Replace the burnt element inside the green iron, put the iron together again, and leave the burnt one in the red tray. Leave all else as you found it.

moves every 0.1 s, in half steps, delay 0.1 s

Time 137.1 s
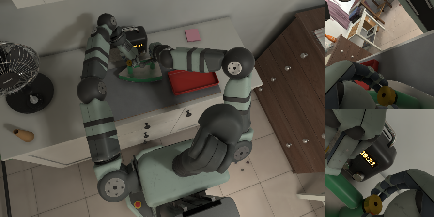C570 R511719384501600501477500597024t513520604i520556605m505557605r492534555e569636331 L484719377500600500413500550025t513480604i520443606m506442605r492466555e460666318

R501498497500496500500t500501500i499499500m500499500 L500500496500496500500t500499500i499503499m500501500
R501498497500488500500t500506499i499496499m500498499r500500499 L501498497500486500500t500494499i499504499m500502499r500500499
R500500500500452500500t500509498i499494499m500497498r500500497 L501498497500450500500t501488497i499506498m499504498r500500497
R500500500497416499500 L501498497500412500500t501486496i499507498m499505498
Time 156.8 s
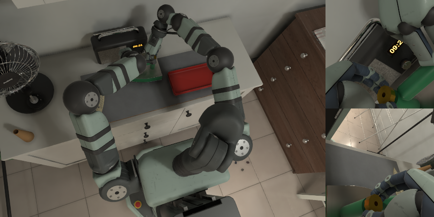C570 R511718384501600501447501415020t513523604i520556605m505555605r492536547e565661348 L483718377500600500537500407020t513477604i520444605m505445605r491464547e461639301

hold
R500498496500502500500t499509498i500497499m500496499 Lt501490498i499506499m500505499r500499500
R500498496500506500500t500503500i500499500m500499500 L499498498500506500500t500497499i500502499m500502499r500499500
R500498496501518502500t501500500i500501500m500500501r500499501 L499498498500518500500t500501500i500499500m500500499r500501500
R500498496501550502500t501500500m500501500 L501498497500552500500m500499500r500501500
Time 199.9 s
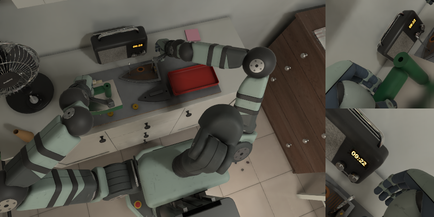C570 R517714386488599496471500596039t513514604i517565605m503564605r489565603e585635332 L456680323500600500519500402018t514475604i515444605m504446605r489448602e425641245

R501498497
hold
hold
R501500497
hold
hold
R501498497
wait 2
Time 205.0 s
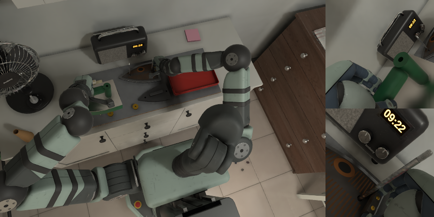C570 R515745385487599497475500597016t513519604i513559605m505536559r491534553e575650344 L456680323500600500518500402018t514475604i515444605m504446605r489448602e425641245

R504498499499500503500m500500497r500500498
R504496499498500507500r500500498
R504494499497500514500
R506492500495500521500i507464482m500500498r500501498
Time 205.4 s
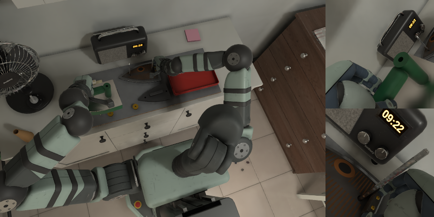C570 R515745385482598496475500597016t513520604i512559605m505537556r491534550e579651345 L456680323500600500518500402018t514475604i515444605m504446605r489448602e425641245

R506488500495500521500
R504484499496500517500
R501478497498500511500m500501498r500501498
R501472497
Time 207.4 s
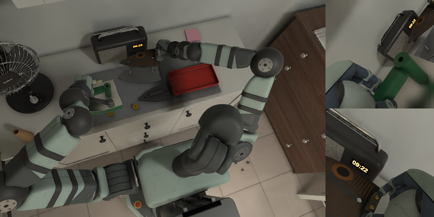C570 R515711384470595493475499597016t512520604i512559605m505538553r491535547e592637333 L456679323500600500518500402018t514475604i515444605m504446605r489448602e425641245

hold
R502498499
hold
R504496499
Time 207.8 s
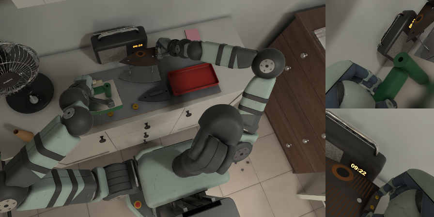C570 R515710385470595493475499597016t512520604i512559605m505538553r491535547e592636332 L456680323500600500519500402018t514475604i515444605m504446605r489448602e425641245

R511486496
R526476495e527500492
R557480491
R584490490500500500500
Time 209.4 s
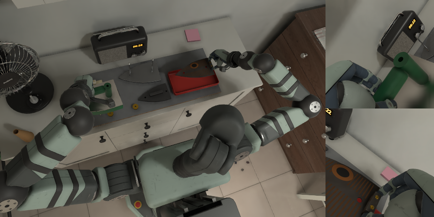C570 R578720377474596492472500596016t512520604i512559605m505538553r491535547e648678314 L456679323500600500519500402018t514475604i515444605m504446605r489448602e425641245

R507566495
R502546495
R500522496
hold
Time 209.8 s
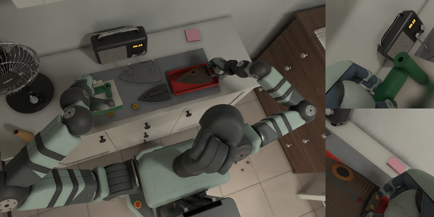C570 R579731377474596492472500596016t512520604i512559605m505538553r491535547e649684312 L456679323500600500518500402018t514475604i515444605m504446605r489448602e425641245

hold
hold
hold
hold
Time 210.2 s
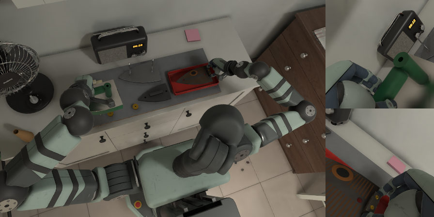C570 R579731377474596492472500596016t512520604i512559605m505538553r491535547e649684312 L456679323500600500518500402018t514475604i515444605m504446605r489448602e425641245

R497496499
hold
hold
hold
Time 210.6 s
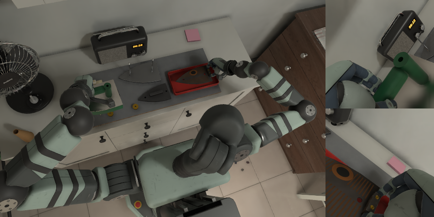C570 R579731377474596492472500596016t512520604i512559605m505538553r491535547e649684313 L456679323500600500519500402018t514475604i515444605m504446605r489448602e425641245

R501512504502502499500
R502528510
R502542512500504500500
R502548510
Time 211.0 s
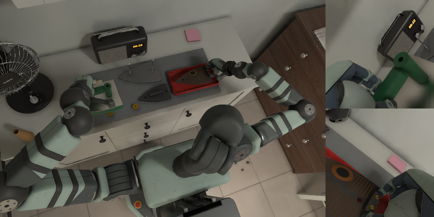C570 R579736379474596493473500596016t512520604i512559605m505538553r491535547e649684313 L456679323500600500518500402018t514475604i515444605m504446605r489448602e425641245

R501546504
R502538499
R501530497
R499522498
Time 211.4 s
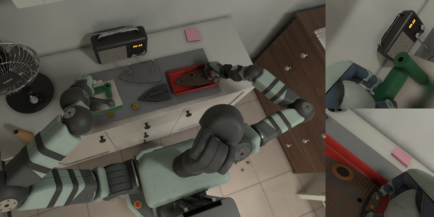C570 R580745380474596493474500597016t512520604i512559605m505538553r491535547e649685314 L456679323500600500519500402018t514475604i515444605m504446605r489448602e425641245

R499510498
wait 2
Rt502519494i503480494
Rt500499500i500499500
Ri500501500
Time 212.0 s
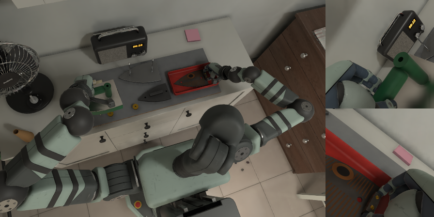C570 R580746380474596494474499597017t512519604i513560605m505538553r491535547e649685314 L456679323500600500518500402018t514475604i515444605m504446605r489448602e425641245

hold
Rt500501500i500501500
R499496498t500500499
R499480498t500496500i500504500
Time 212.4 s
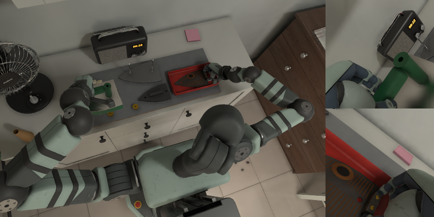C570 R580746380474596493474500597020t512517604i512562605m505538553r491535547e649685314 L456679323500600500519500402018t514475604i515444605m504446605r489448602e425641245

R499458498t500491500i500509500m500499504r500499504
R499434496501502497500t500490500i500511500m500500505r500498505
R497416493502502493500t500494500i500506500m500500506r500499506
R494400489506500481500i500501500m500500505r500500505
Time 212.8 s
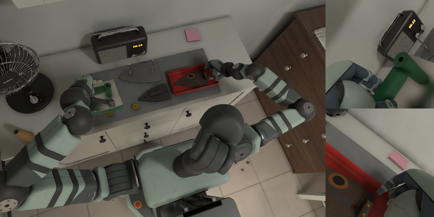C570 R579734380476597494475499597034t512508604i512572605m505537558r491534552e648682314 L456679323500600500519500402018t514475604i515444605m504446605r489448602e425641245

R487396488508498469500m500500504
R465404487509494467500m500500503
R437418487508484471500m500500502
R415446489504468483500e434420534
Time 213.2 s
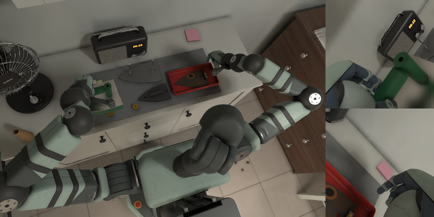C570 R573714378497600500469500595034t512507604i512571605m505537562r491534555e638659320 L456679323500600500519500402018t514475604i515444605m504446605r489448602e425641245

R402472494500456494500e445456536
R397492498498452501500
R395498499497454503500
R394500497497456503500
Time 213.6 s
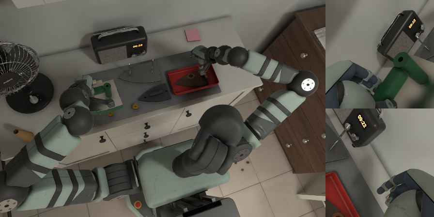C570 R551711377500600498440502580034t512507604i512571605m505537562r491534555e626651328 L456679323500600500519500402018t514475604i515444605m504446605r489448602e425641245

R393498495499456503500
R394500497499456503500
R394500497499456503500
R394500497497456503500
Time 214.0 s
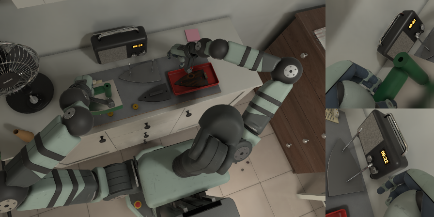C570 R528711377500600497418502557034t512507604i512571605m505537562r491534555e610648336 L456679323500600500519500402018t514475604i515444605m504446605r489448602e425641245

R394500497497456503500
R394500497499456503500e409510537
R396500497499458503500e405514532
R399498498499458503500e400516523
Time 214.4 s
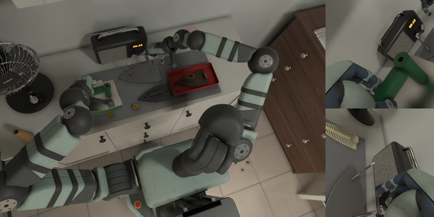C570 R505712376500600495404502527034t512507604i512571605m505537562r491534555e591649343 L456679323500600500519500402018t514475604i515444605m504446605r489448602e425640245

R407498497499462503500
R430498496499470503500
R454500496498480501500
R480498499500490500500
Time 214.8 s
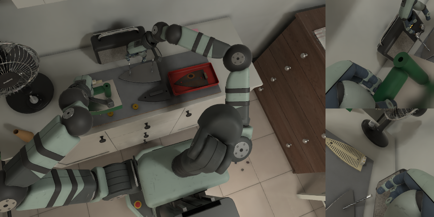C570 R489712376501600493400501504034t512507604i512571605m505537562r491534555e574652345 L455680323500600500519500402018t514475604i515444605m504446605r489448602e425641245

hold
R504498499501500502500
hold
B500500501
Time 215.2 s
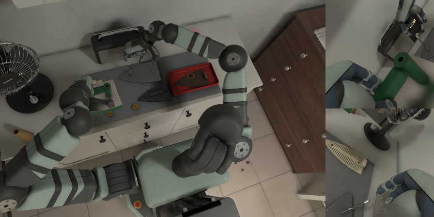C570 R488712376501600493400501503034t512507604i512571605m505537562r491534555e573652345 L456679323500600500518500402018t514475604i515444605m504446605r489448602e425641245

B500500509
B500500525
B500500543
B500500557
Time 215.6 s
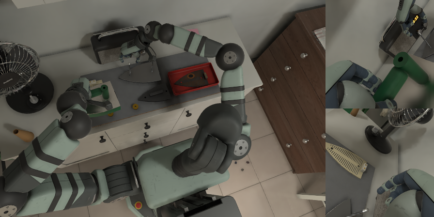C570 R480712373501600493400501496034t512507604i512571605m505537562r491534555e567652347 L451680318500600500525499403018t514475604i515444605m504446605r489448602e425641238

B500500564
B500500567
B500500565
B500500557
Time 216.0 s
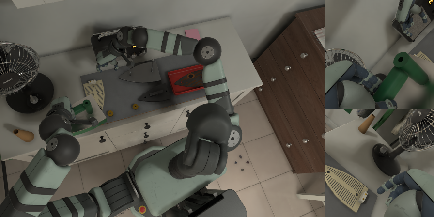C570 R457712359502600494403501477034t512507604i512571605m505537562r491534555e547652352 L439680299501600500543500410018t514475604i515444605m504446605r489448602e430641217

B500500543
B500500527
hold
hold
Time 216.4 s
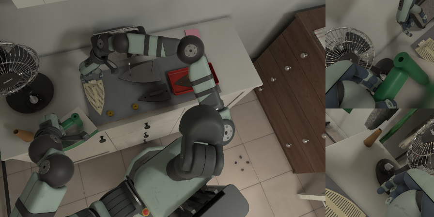C570 R447712352503600494405501468034t512507604i512571605m505537562r491534555e538652352 L435680290501600500551500414018t514475604i515444605m504446605r489448602e433641207

hold
hold
hold
R496512506
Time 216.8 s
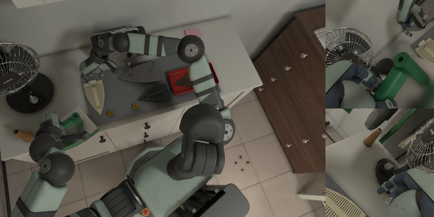C570 R448712352503600494405501469034t512507604i512571605m505537562r491534555e538652352 L436680291501600500551500414018t514475604i515444605m504446605r489448602e433641208

R491530516
R483552528
R477564536
R474570538
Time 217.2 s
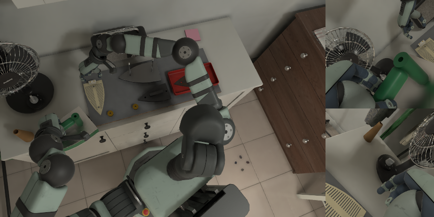C570 R444722358503600494405501469034t512507604i512571605m505537562r491534555e533659353 L436680291500600500551500414018t514475604i515444605m504446605r489448602e433641208

R475566535
R482552526
R487534518
R497516508
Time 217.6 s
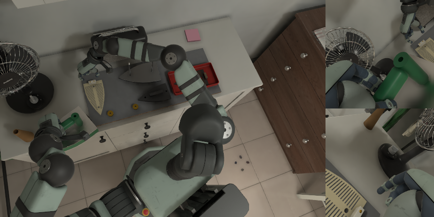C570 R439733364503600494405501469034t512507604i512571605m505537562r491534555e526668352 L435680291501600500551500414018t514475604i515444605m504446605r489448602e433641207

R501504502
hold
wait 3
R506498500
hold
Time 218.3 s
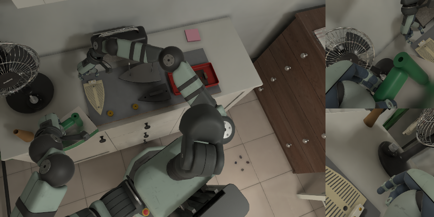C570 R439734364503600494405501469034t512507604i512571605m505537562r491534555e526668352 L435680291501600500551500414018t514475604i515444605m504446605r489448602e433641207

hold
hold
R503516501t500501500i500499500
R503534503
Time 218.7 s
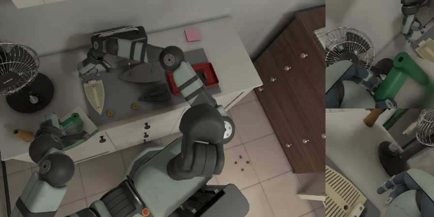C570 R439734364503600494405501469034t512507604i512571605m505537562r491534555e525669353 L435680291501600500551500414018t514475604i515444605m504446605r489448602e433641207

R504546505
R504544505
R503540501
R504530499
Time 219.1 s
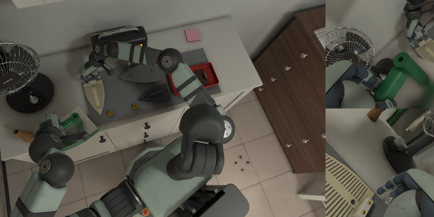C570 R439744365503600494405501469033t512508604i512570605m505537562r491534555e524675353 L435680291501600500551500414018t514475604i515444605m504446605r489448602e433641207

R504516499
hold
hold
hold
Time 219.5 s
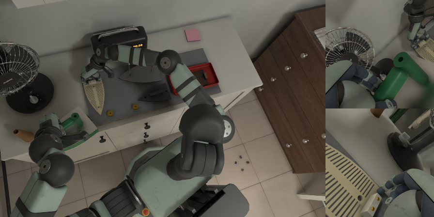C570 R439747365503600494405501469032t512508604i512570605m505537562r491534555e524676354 L435680291501600500551500414018t514475604i515444605m504446605r489448602e433641207

Rt500504500i500497500
Rt500506500i500495500
Ri500495500
Rt500505500i500495500
Ri500495500
Rt500504500i500495500
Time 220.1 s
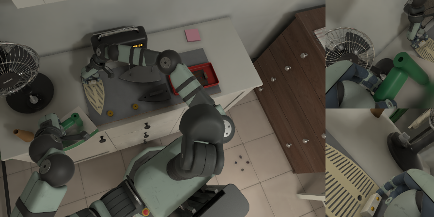C570 R439747365503600494405501469023t512514604i512564605m505537562r491534555e524676354 L435680291501600500551500414018t514475604i515444605m504446605r489448602e433641207

Ri500495500
Rt500504500i500495500
Rt501505500i501493499
Rt502520495i503480494m500500498r500500498
Rt503533488i505468486m500500497
